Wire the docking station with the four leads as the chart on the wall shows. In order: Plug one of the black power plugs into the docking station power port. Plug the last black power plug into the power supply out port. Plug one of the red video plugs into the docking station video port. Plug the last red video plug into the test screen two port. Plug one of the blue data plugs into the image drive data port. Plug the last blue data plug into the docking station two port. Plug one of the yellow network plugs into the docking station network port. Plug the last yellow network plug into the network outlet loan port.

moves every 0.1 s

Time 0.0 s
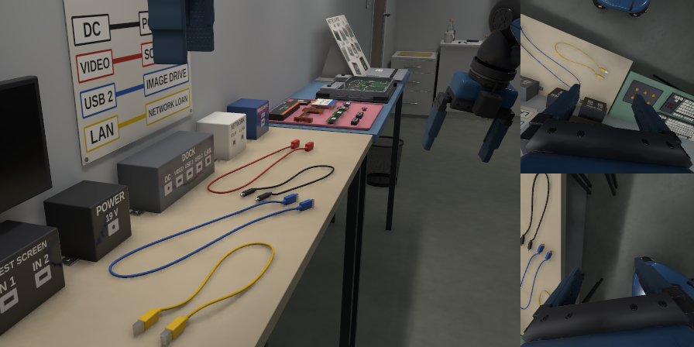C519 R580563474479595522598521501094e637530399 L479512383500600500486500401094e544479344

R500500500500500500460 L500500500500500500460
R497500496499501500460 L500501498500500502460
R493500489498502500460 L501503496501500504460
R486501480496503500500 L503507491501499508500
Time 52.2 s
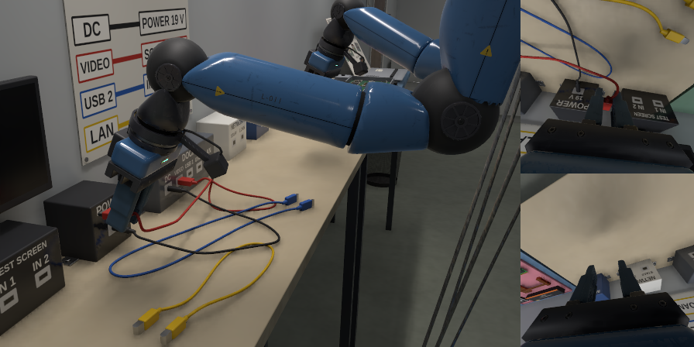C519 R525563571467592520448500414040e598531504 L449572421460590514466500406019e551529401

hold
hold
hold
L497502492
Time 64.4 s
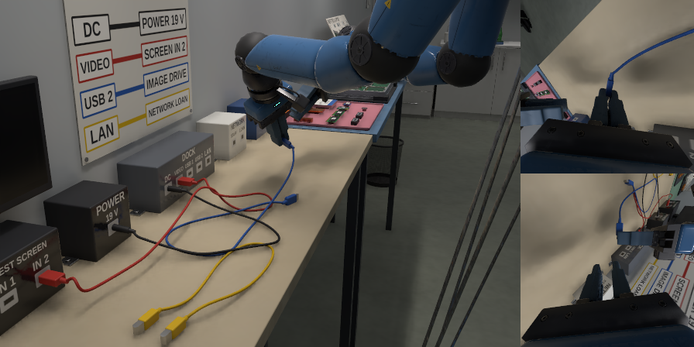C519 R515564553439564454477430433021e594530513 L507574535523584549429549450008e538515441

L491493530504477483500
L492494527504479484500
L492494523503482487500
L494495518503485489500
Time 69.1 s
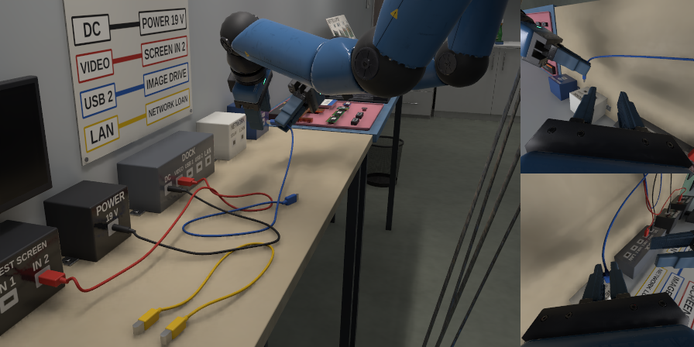C519 R507571552439568459476435428015e592530513 L496561526512580558469559425040e539519433

R501498525512501496500 L492498446490499512500
R500498529514501495500 L492499446490500512500
R500498531516500495500 L492500446490500512500
R500499532517500495500 L492501445489500512500
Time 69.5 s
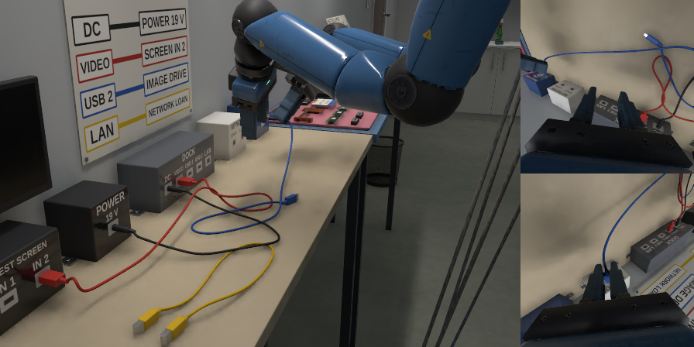C519 R507570565444579476471454416015e590529516 L493561502496589546461541418040e547526420

R501500532516500494500 L491502445489500512500
R501501532516500494500 L491503445489500512500
R501502532516500494500 L492504445489500512500
R501502531516500494500 L492504445489500512500
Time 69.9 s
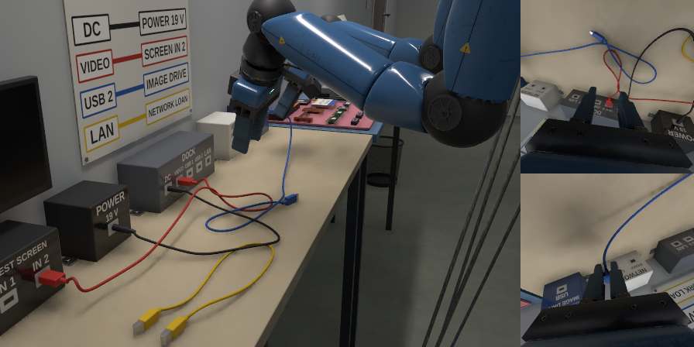C519 R508571579451587496469478408015e587528519 L489562478480593531455520413040e556530409

R501502530515500495500 L492504448490500511500
R501502526513500495500 L492504454491500510500
R501502520510501496500 L494504463492500508500
R500501514508500497500 L496503474494499505500
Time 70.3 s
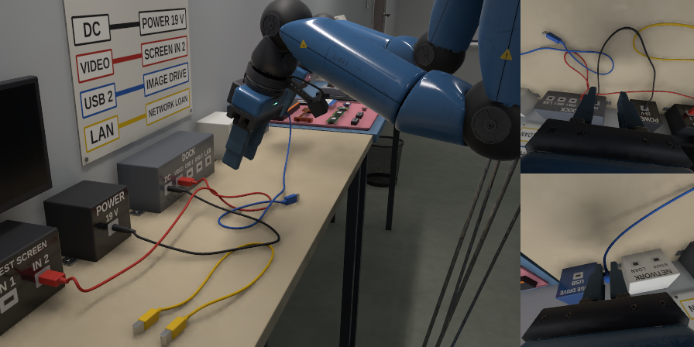C519 R508572589457589511468497405015e584527522 L487563460468592520454503411040e565531400

R500500509 L498502485497499503500
L499501494499500502500
hold
hold
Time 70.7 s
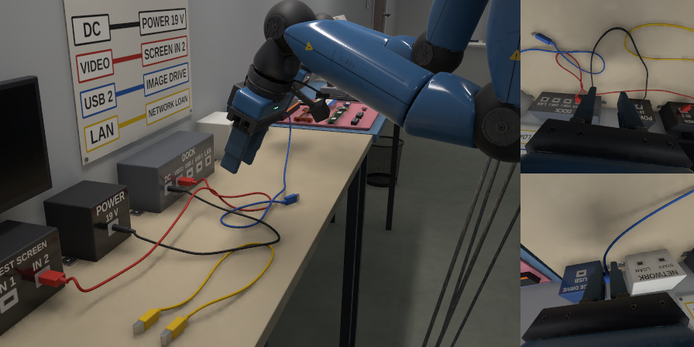C519 R508572591458590513468499405015e584526522 L486563457465592518454500411040e567531399

R501500499501500500500
hold
R500499500 L500499500
hold
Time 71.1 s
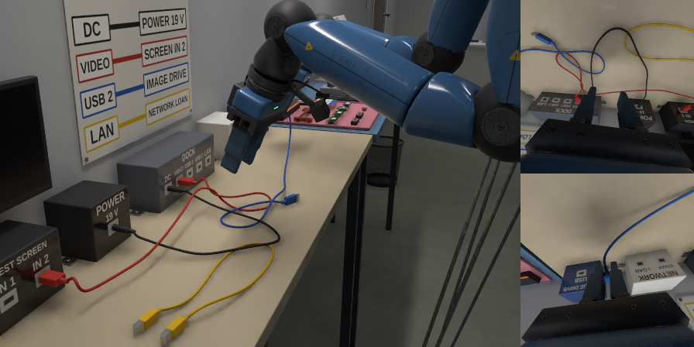C519 R508572591458589514468500405015e584527522 L486563457465592518454500411040e567531399

hold
R500500501
R502502507 L500500500
R503504515
R505507523
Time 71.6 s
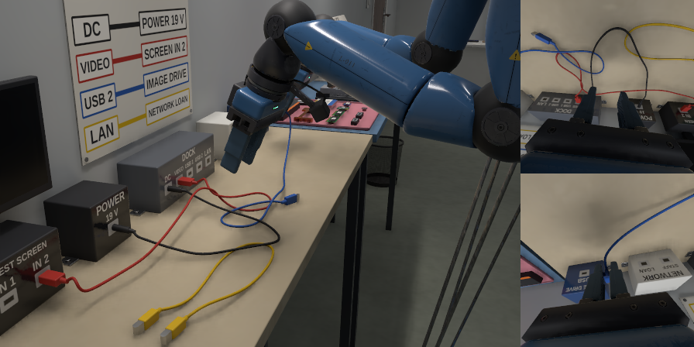C519 R508573594458589514468500405015e583526524 L486563457465592518454500411040e567531399

R506509530499501500500
R506509532
R505509530
R503511522
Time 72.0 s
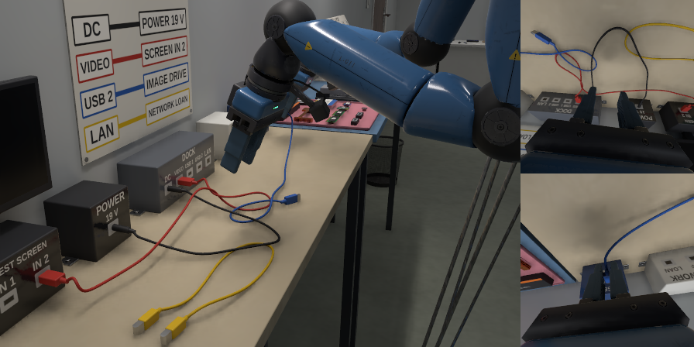C519 R510577608458590513468499405015e580522533 L486563457465592518454500411040e567531399

R500514514
R497515507501500499500
R495515503
R494512502
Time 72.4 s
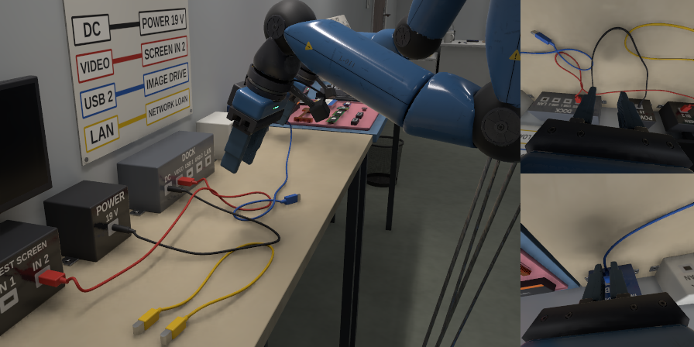C519 R509584612458590514467499405015e577519538 L486563457465592518454500411040e567531399

R494508502
R493504502
R493501502
R493500502
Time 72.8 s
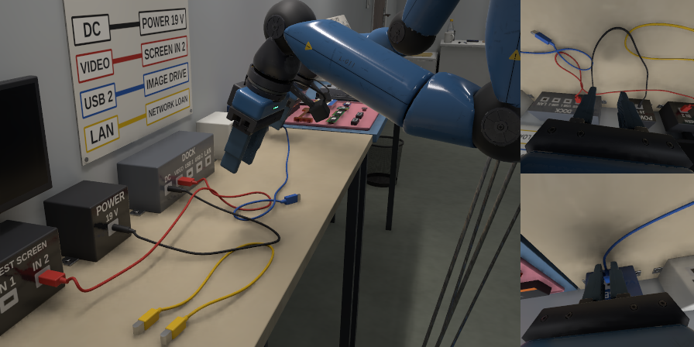C519 R506587613458590514467500405015e575517540 L486563457465592518454500411040e567531399

R493499503
R492500503
R491500504
R489500505
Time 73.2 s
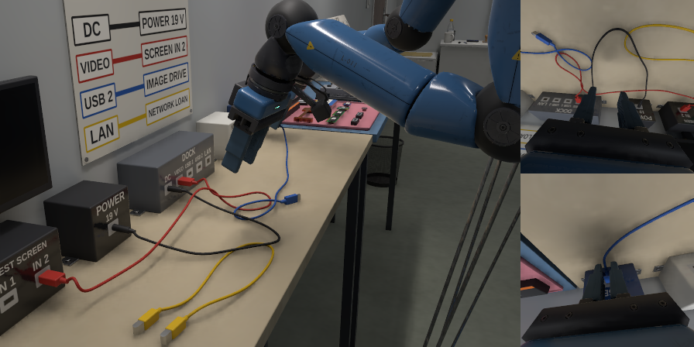C519 R505586613459590514467499405015e573516542 L487563457465592518454500411040e567531399

R488500505
hold
hold
R495500503
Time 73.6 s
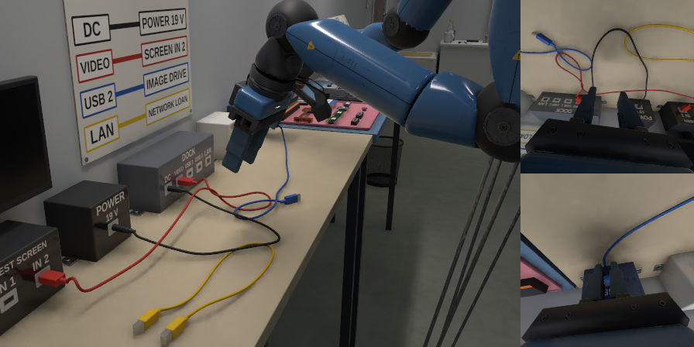C519 R504586614459590513468499405015e572515543 L487563457465592518454500411040e567531399

R497500502
R499500501
R501500500
hold
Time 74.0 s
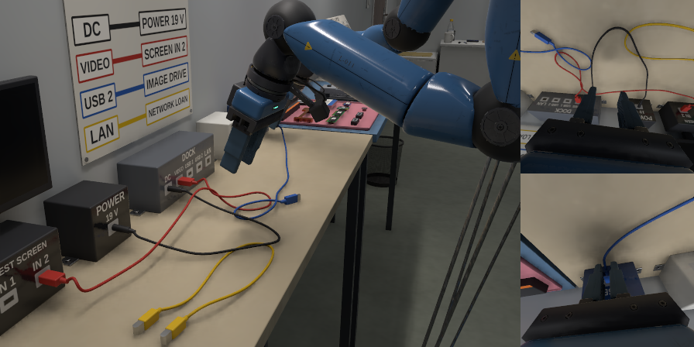C519 R504587614458590514468500405015e573516542 L486563457465592518454500411040e567531399

hold
hold
hold
hold
R502500499
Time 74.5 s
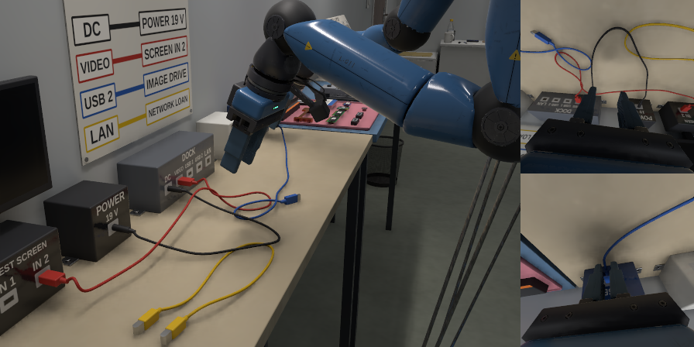C519 R504587614458590514468500405015e573516542 L486563457465592518454500411040e567531399

hold
hold
hold
L502500501499502500490
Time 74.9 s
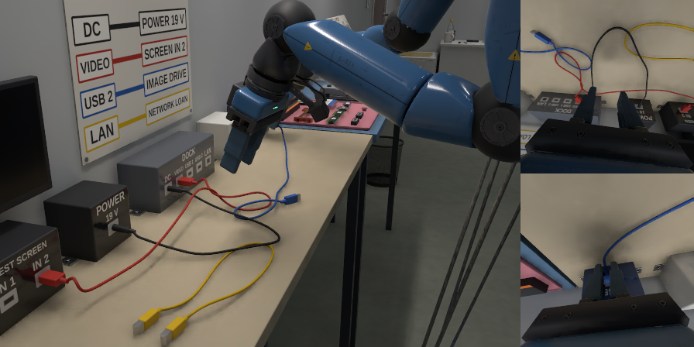C519 R504587614458590514468500405015e573516541 L486564457466592518454500411040e567531399

R501500500500500500512 L503500504498505500500
L505500506497509500500
R502499500 L507500508495512499500
R504492499 L509501511494515499500
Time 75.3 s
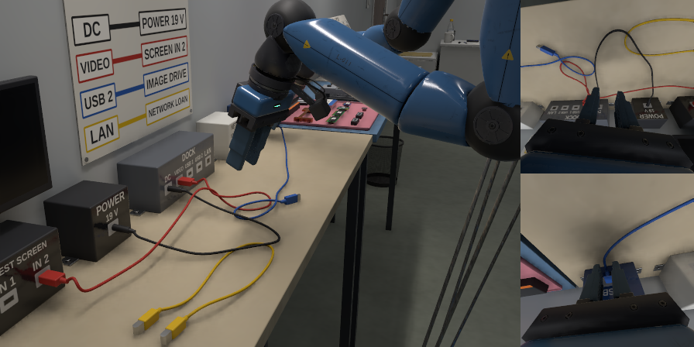C519 R504586614458590514468500405026e573516541 L489564461469593517441496419030e566531400

R505483499 L510501514493518499500
R506475498 L513501516492521499500
R507470497 L514501517492524499500
R506474498 L514503518491526499500
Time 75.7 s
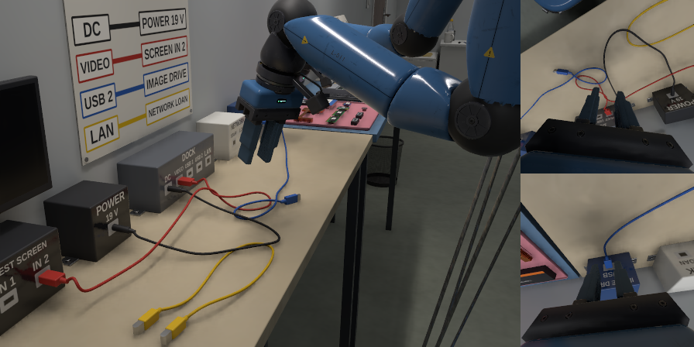C519 R507575613458590514467500405027e576518538 L494565468476596515418488445030e562531403

R504482499 L514504519491527498500
R501491500 L514504519492527498500
L514505519492527498500
L515506520492527498500
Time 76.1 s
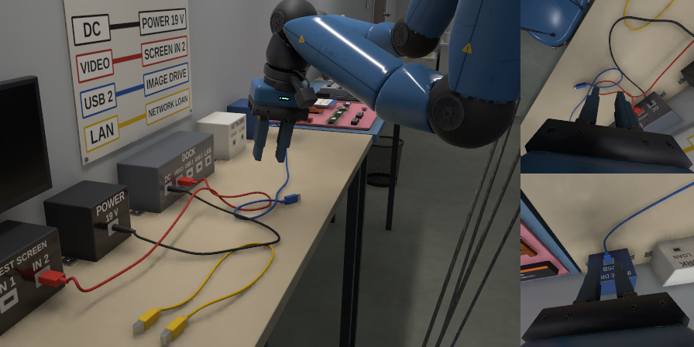C519 R508572613458590514467500405027e577519538 L500567475483598511403486479030e559530409

L515507519493527497500
L515509518494527497500
L515510518495527497500
L514510518495527497500
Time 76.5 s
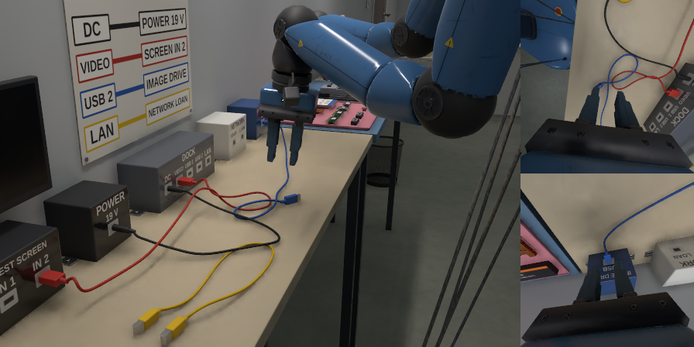C519 R507572613458590514467500405027e577519538 L507571485492599506404491527030e556528415

L513510518495525496500
L512509516496523496500
L510507513497520497500
L508506510498516498500
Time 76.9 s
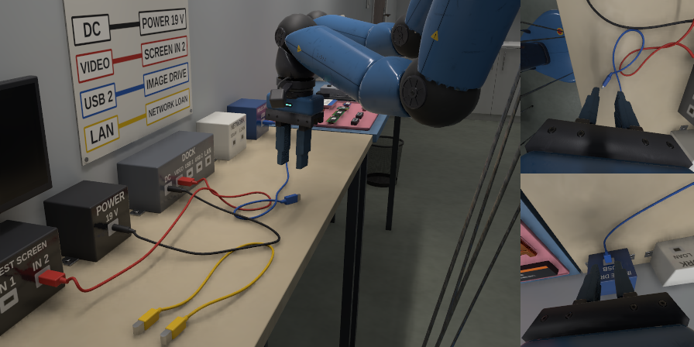C519 R507572613458590514467500405027e577519538 L511575491498600502417497555030e553527422

L507505508498512499500
L505503506498509499500
L503502504499506499500
hold
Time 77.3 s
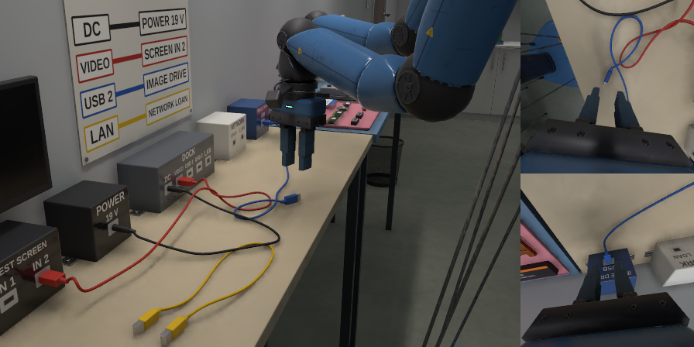C519 R507572613458590514467500405027e577519538 L513577494500600499426501567030e553526425

hold
hold
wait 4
R499499499
hold
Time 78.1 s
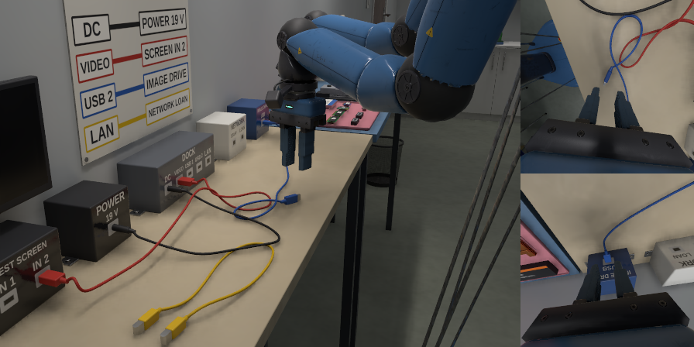C519 R507571612458590514467500405027e577519538 L513577494500600499426500567030e553526425

hold
hold
L501503500500503500500
L502508500500506500500
L502513499500509500500
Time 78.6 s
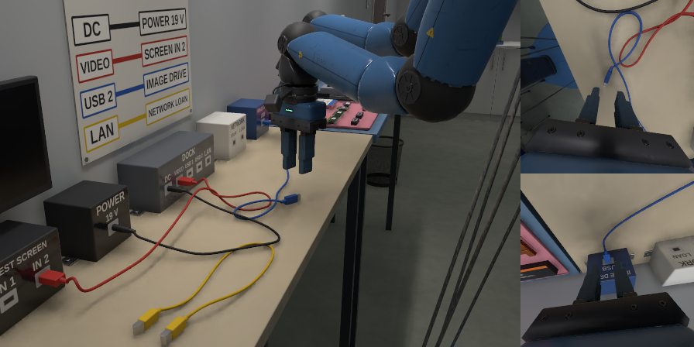C519 R507571612458590514467500405027e577519538 L514579494500600499430500572030e553526425

L503516498500511500500
L503517498501511500500
L502516498501509500500
L501515499500506500500
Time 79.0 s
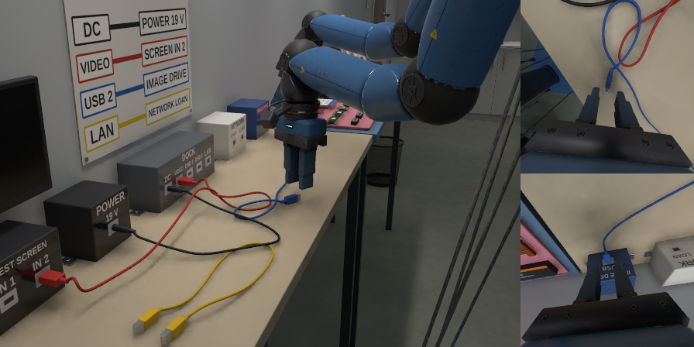C519 R507571612458590514467500405027e577519538 L515586493500600500442500581030e554526423

L501516500
L501515500
L500512500
L500507499
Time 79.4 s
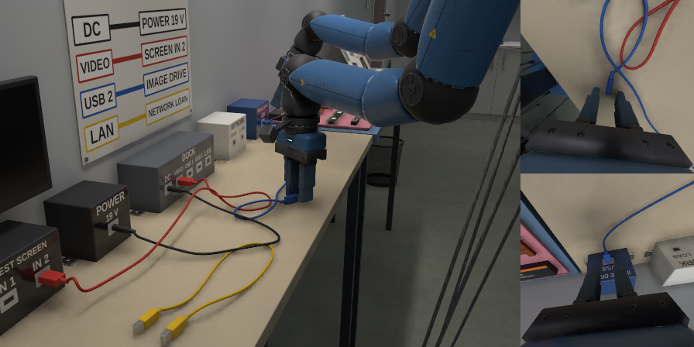C519 R507572612458590514467500405027e577519538 L515592493500600500442500582030e553526424

hold
hold
L500499500500500500470
hold
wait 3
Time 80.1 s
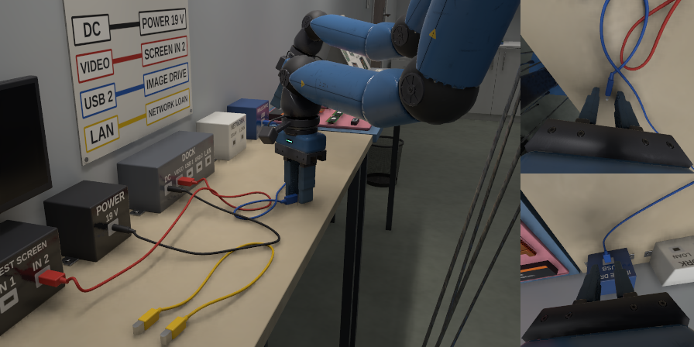C519 R507571612458590514467500405027e577519538 L515592493500600500442500582030e553526424

hold
hold
hold
hold
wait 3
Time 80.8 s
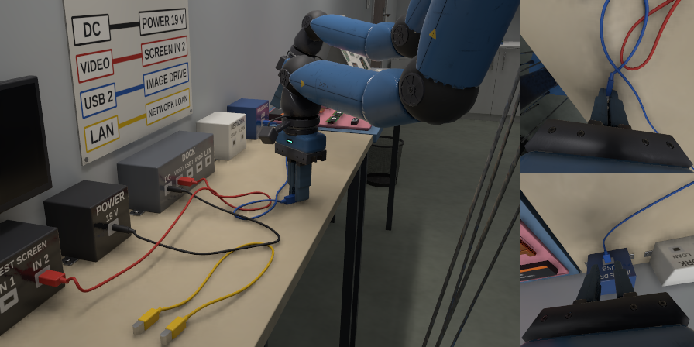C519 R507571612458590514467500405027e577519538 L515592493500600500442500582008e553526424

R500498493498501501494 L500492500
R500496484496501502500 L500484500
R499494474494502503500 L500477501501497499500
R499491465493503504500 L498475503502493497500
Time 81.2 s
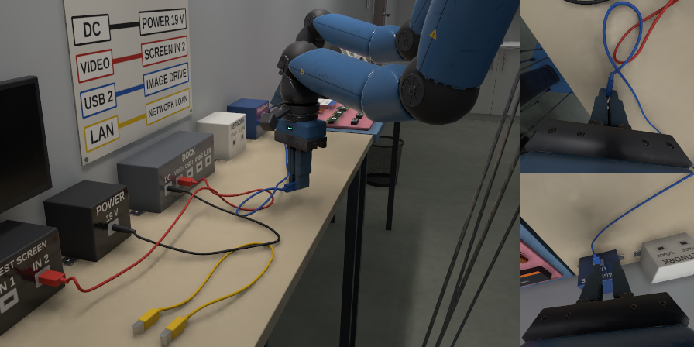C519 R507569604455589509465492407021e578521534 L515585494501600501440500580008e554526423

R498489457491503505500 L495482507502488495500
R498489452490504506500 L493491510503482493500
R497490450489504506500 L492495512504478492500
R497490449488503506500 L491495514505476491500
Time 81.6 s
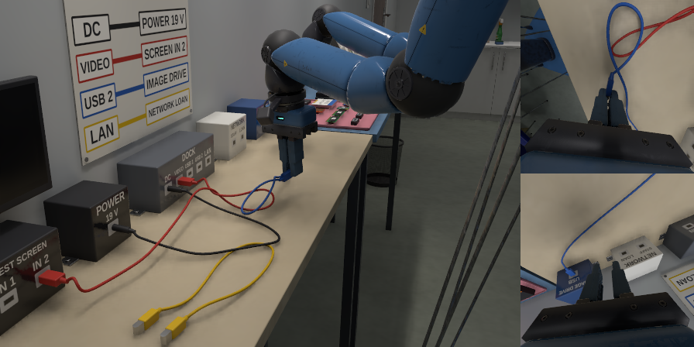C519 R506565583448586499461475411021e585526523 L511581498511599508420504560008e550525426

R498491449488503507500 L490494515506474490500
R498493448488504507500 L489494515505473490500
R498496448488504506500 L489494515504474489500
R498497449488503505500 L489494516504474488500
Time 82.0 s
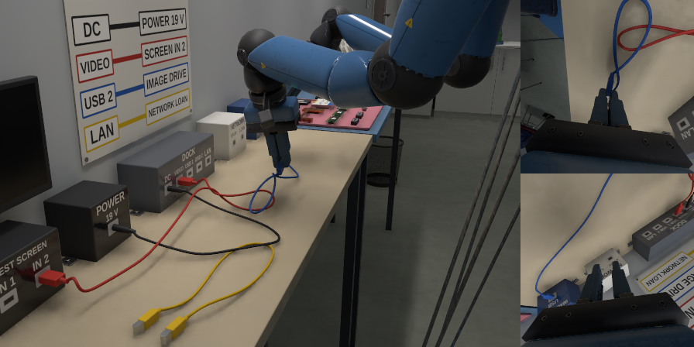C519 R506562560440579488459457420021e593530511 L507578505521595522404516524008e544522429

R498500448488503505500 L489494516504474487500
R497502449488503506500 L489494515503475487500
R498503449487503506500 L489493515502475486500
R499503451488503505500 L489493515501475485500
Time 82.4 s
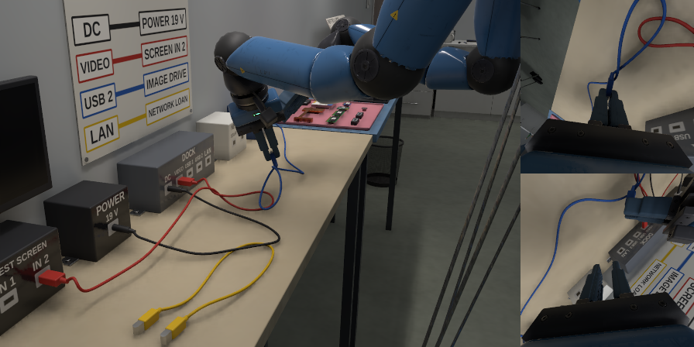C519 R505563538434571477459440432021e602531500 L501576512529589535408536487008e538520431

R499502456489502505500 L489493516500476484500
R499502463491502504500 L489494515500477483500
R499502473493502503500 L489493515500478483500
R499501483495501502500 L489493514500479483500
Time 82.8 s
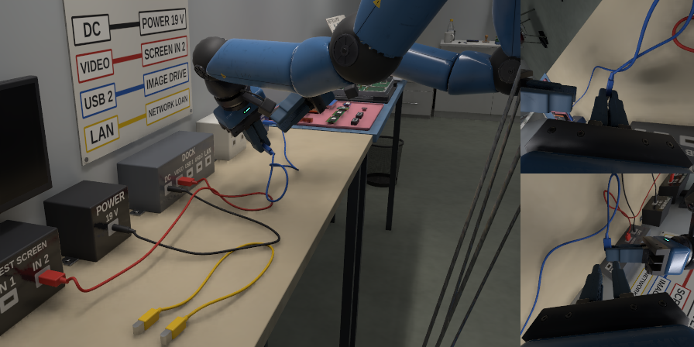C519 R505564523430565471460430441021e611530494 L497573519537580547430557458008e532515435

R500501492 L490494513500481485500
L492495511500483487500
L493496509500486489500
R500499500 L495497507500490491500
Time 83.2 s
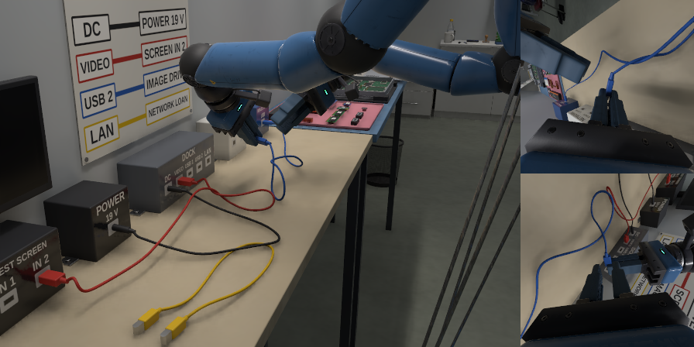C519 R505564522429564470460429442021e612530493 L493571523540573556454569444008e527512436

L496497505501493494500
L498498503500495497500
L499499501500497499500
hold
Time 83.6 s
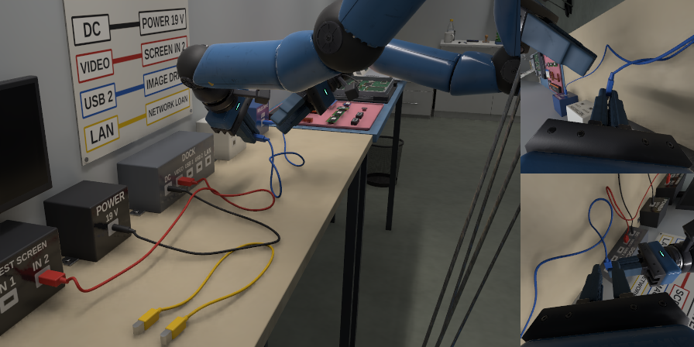C519 R505564522429564470460429442021e612530494 L492570524539571559461571441008e526511437

hold
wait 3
R496504498
R492508496501500501500
R490509495501501502500
